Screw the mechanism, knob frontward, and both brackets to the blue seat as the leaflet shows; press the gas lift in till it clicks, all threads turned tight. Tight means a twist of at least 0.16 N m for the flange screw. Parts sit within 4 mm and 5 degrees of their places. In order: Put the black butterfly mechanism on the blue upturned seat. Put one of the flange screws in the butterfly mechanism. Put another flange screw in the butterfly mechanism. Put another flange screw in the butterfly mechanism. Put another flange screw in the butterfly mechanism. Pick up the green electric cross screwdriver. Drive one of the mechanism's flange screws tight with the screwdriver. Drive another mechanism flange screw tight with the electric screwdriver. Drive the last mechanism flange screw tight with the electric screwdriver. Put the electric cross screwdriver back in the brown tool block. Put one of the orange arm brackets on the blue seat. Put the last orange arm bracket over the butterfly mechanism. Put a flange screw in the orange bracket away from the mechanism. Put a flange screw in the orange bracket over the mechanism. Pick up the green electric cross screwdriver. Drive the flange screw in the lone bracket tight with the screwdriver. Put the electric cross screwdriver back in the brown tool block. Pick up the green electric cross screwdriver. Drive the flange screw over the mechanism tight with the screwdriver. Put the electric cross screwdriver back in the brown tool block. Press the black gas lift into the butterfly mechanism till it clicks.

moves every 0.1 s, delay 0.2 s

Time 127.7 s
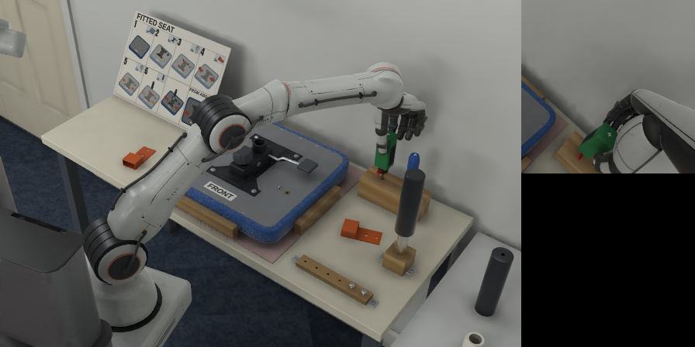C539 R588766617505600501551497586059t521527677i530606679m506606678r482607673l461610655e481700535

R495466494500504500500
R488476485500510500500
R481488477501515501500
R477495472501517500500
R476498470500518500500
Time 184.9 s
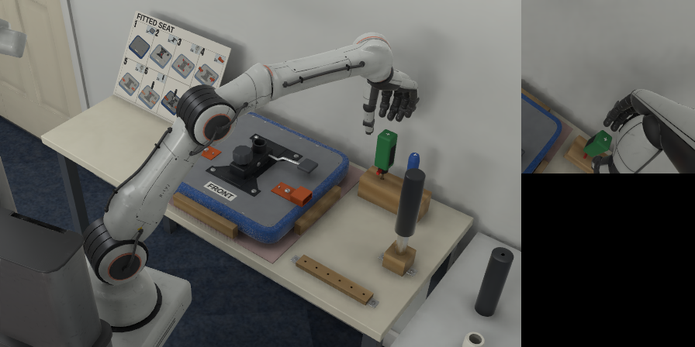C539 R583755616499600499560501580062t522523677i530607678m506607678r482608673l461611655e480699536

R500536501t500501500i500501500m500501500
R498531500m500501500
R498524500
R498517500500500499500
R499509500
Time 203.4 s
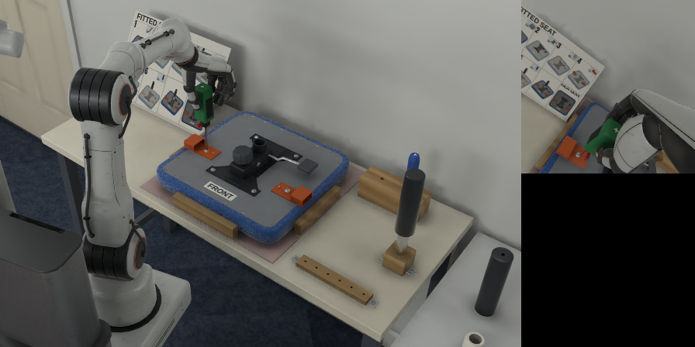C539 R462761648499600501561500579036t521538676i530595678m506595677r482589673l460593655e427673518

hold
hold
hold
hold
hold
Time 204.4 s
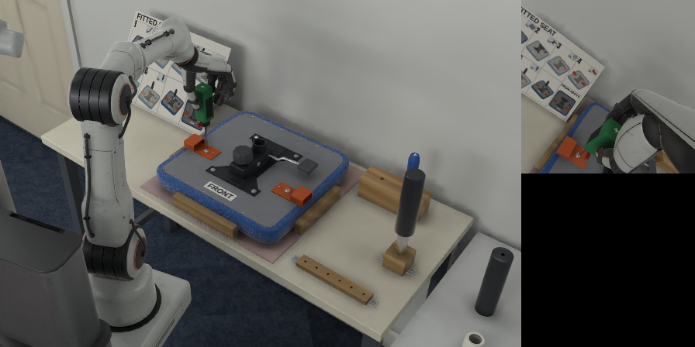C539 R462761648499600501561500579036t521538676i530595678m506595677r482589673l460593655e427673518

hold
hold
hold
hold
hold
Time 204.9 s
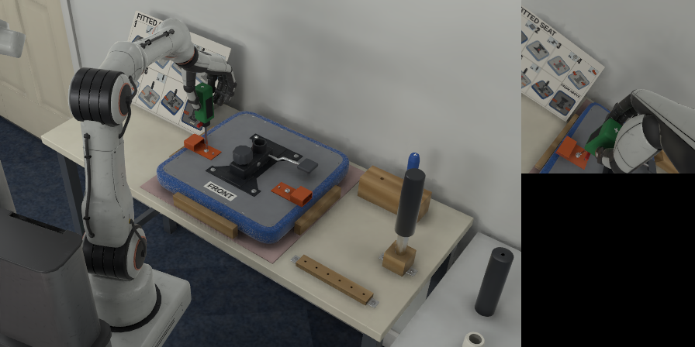C539 R462761648499600501561500579036t521538676i530595678m506595677r482589673l460593655e427673518

hold
hold
hold
hold
hold
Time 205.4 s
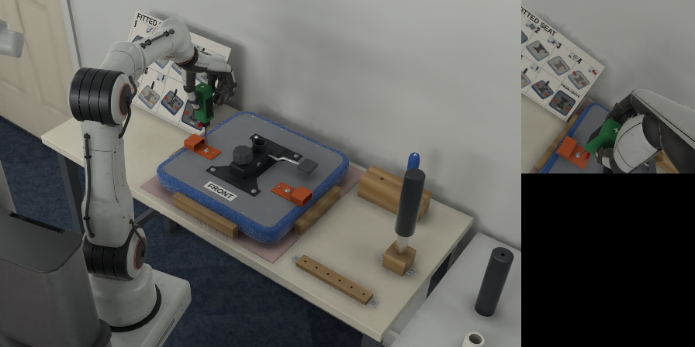C539 R462761648499600501561500579036t521538676i530595678m506595677r482589673l460593655e427673518

hold
hold
Rt504531491m500488496
hold
hold
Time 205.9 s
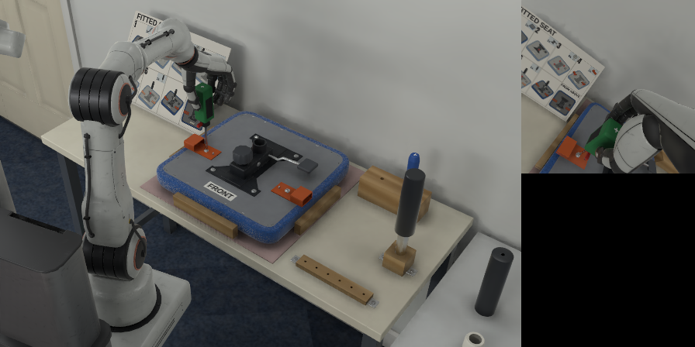C539 R462761648499600501561500579036t521538676i530595678m506595677r482589673l460593655e427673518

hold
hold
hold
hold
hold
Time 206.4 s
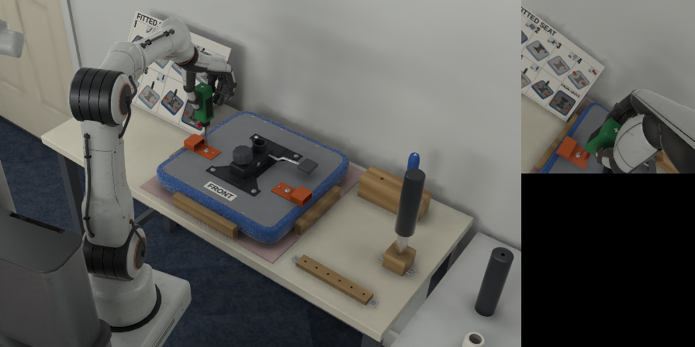C539 R462761648499600501561500579036t522538676i530595678m506595677r482589673l460593655e427673518

hold
hold
hold
hold
hold
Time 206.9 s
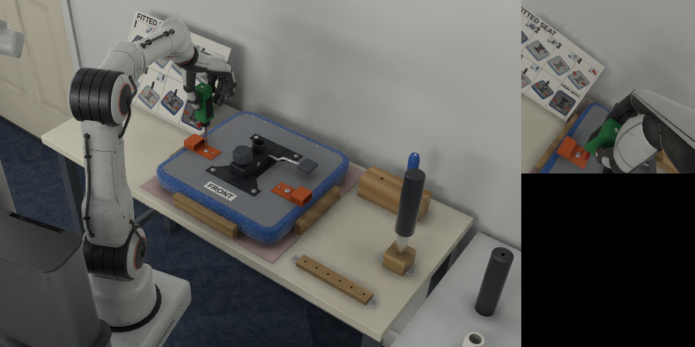C539 R462761648499600501561500579036t522538676i530595678m506595677r482589673l460593655e427673518

hold
hold
hold
hold
hold
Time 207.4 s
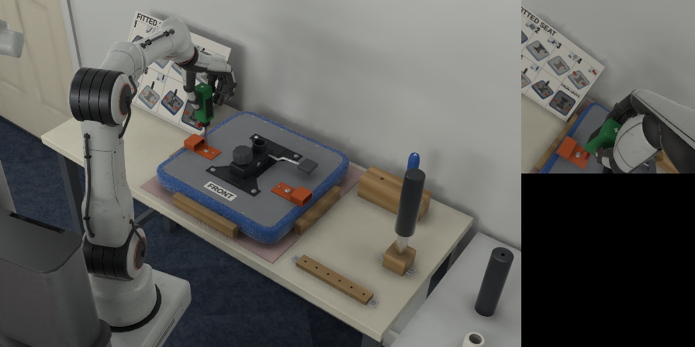C539 R462761648499600501561500579036t522538676i530595678m506595677r482589673l460593655e427673518

hold
hold
hold
hold
hold
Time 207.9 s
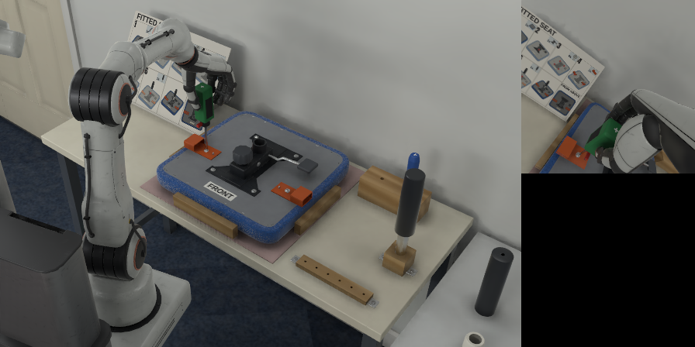C539 R462761648499600501561500579036t522538676i530595678m506595677r482589673l460593655e427673518

hold
hold
hold
hold
hold
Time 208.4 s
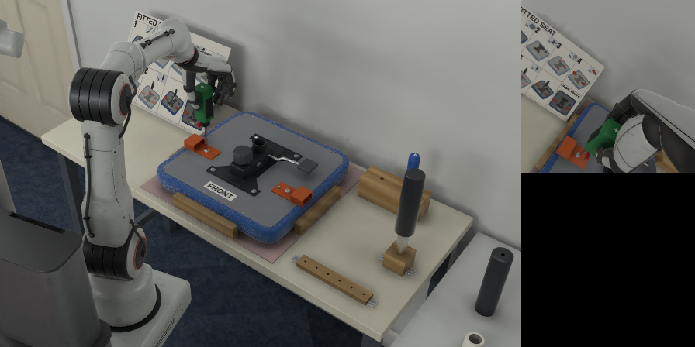C539 R462761648499600501561500579036t522538676i530595678m506595677r482589673l460593655e427673518

hold
hold
hold
hold
hold
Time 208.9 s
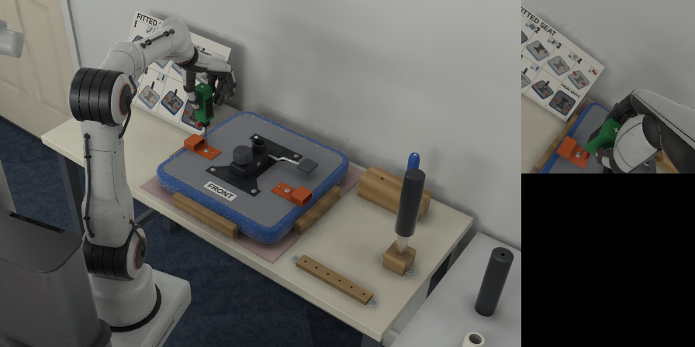C539 R462761648499600501561500579036t522538676i530595678m506595677r482589673l460593655e427673518

hold
Rt502531491
hold
hold
hold
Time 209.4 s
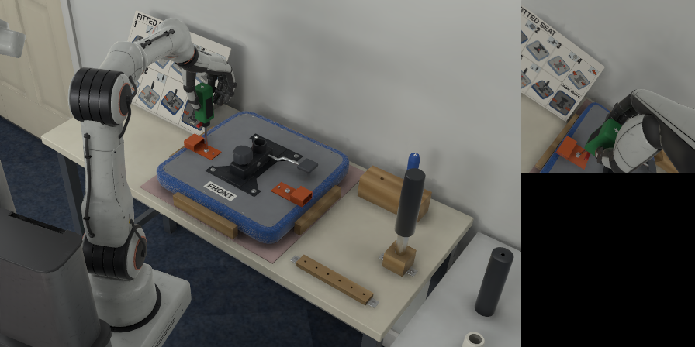C539 R462761648499600501561500579036t521538676i530595678m506595677r482589673l460593655e427673518

hold
hold
hold
hold
hold
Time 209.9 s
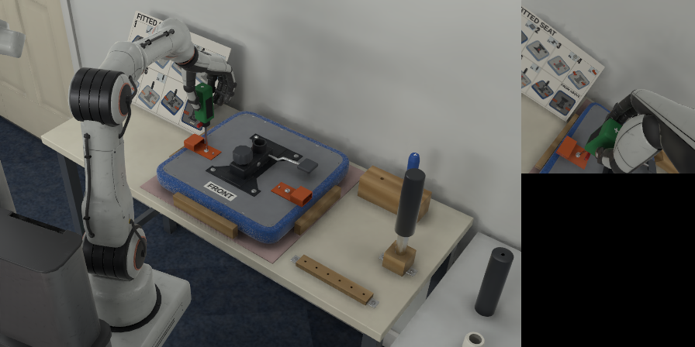C539 R462761648499600501561500579036t521538676i530595678m506595677r482589673l460593655e427673518

hold
hold
hold
hold
hold
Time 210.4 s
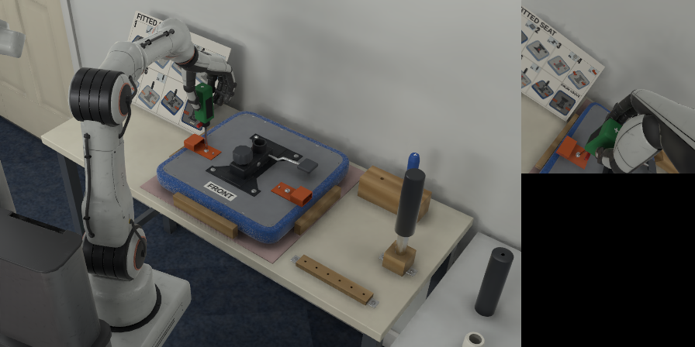C539 R462761648499600501561500579036t521538676i530595678m506595677r482589673l460593655e427673518

R500499498
R500494498
R500493499
hold
hold
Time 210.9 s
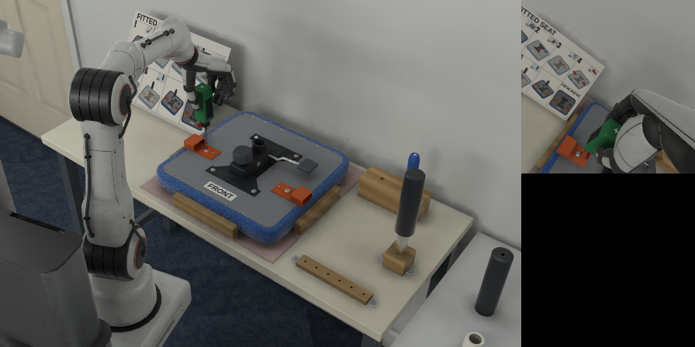C539 R462760648499600501561500579036t521538676i530595678m506595677r482589673l460593655e427673518

hold
R501500499500500501500
R501501500500500502500
R501502500t504531490
R500503499
R500504499
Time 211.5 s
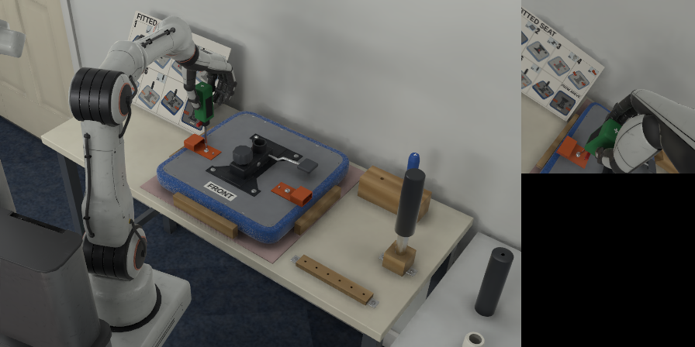C539 R462760648497600501561501579036t521538676i530595678m506595677r482589673l460593655e427673519

R500504499
hold
hold
hold
hold
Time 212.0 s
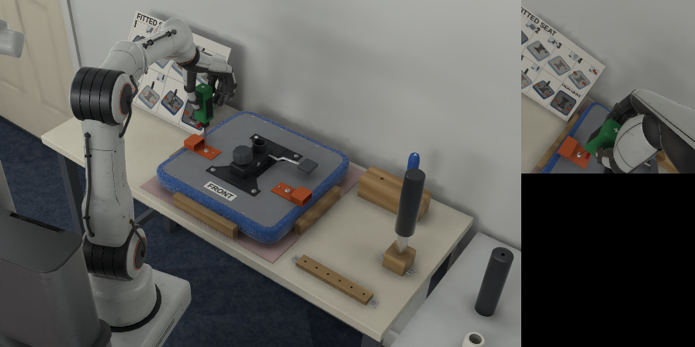C539 R462761648497600501561501579036t521538676i530595678m506595677r482589673l460593655e427673519

hold
hold
hold
R500503498
hold
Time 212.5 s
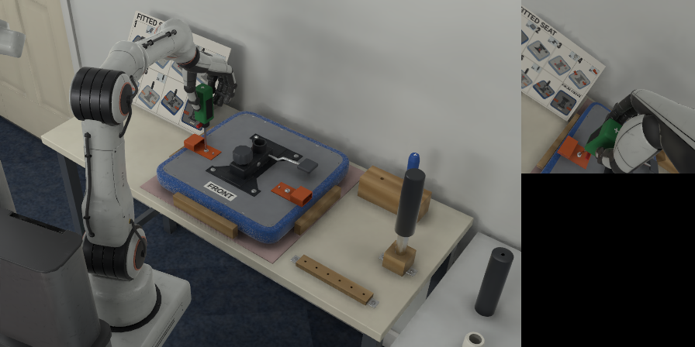C539 R462761648497600501561501579036t521538676i530595678m506595677r482589673l460593655e427673519

hold
R500504499
hold
Rt510531491
hold
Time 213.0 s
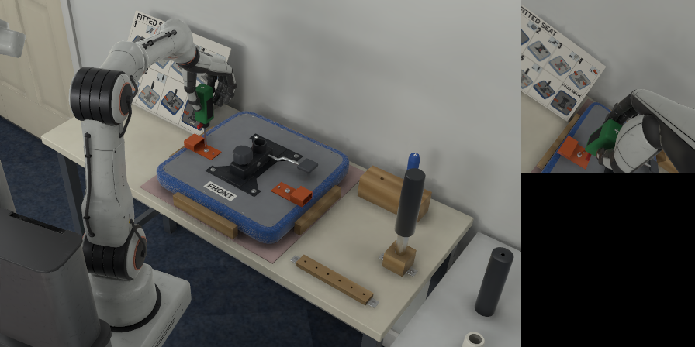C539 R461761649497600501560501580036t516538676i530593677m506596678r482589673l460593655e427673519

Rt516532491i498483495m500485495
Rt519532491i498484495
Rt523531491
R501502498t524532491
R501499498499500500500t525532491
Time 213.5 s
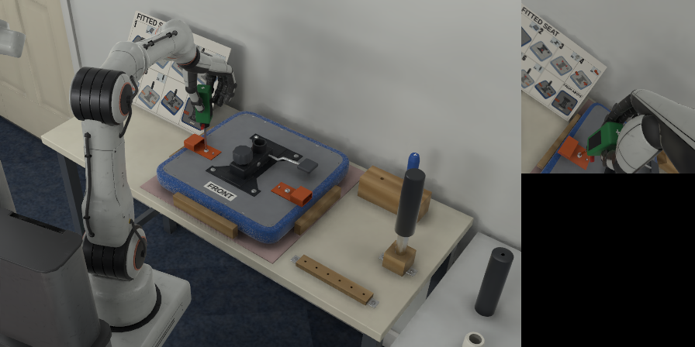C539 R461762649497600501559501581034t509539675i531591677m506597678r482589673l460593655e427673519

R501496498499495500500
R501494498500490500500t526532491
R500493499501486500500
R500493499501484500500
R500492500500484500500i497481494m500487495
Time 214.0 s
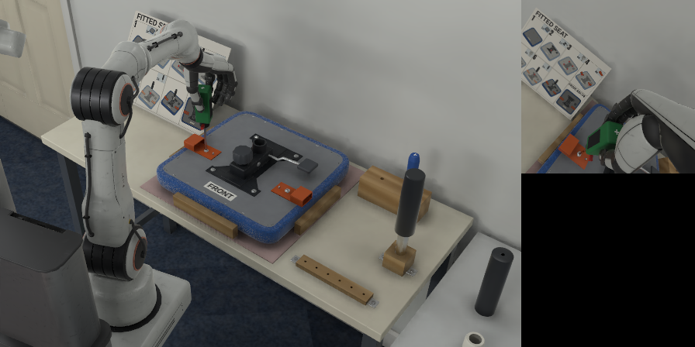C539 R462761648497600500547502588035t516538676i532593678m506596678r482589673l460593655e428673518

R501492500500489500500
R501492499501494500500
R500492499501495500500t511532489m501490496
R500492499501496500500
Rt499533488i499481494m501492497
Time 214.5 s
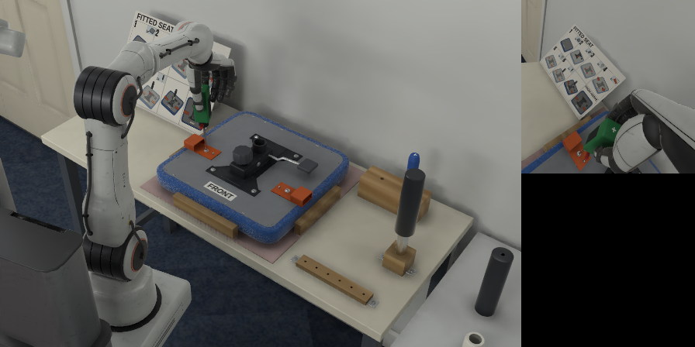C539 R462761648498600499522502598035t526538677i531595678m505593677r482589673l460593655e429673519

hold
R501492499500501501500
R500501498499500501500
Rt503530490m501489496
R500499497
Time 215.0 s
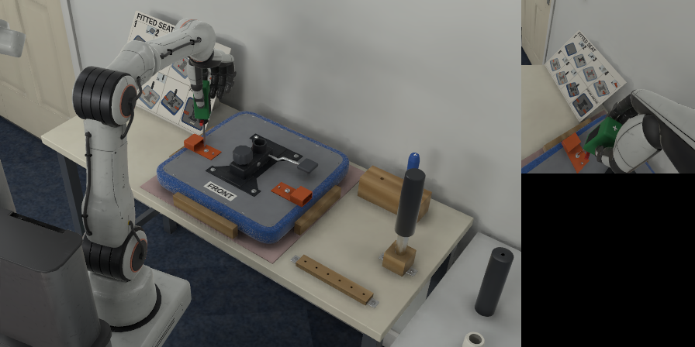C539 R462759649497600500520501598034t523540676i531596678m505595678r482589673l460593655e429673519

R502493493500501500500
R505488486500502500500
R510490473500504500500t505530490
R515495460501506500500
R519498452501508500500
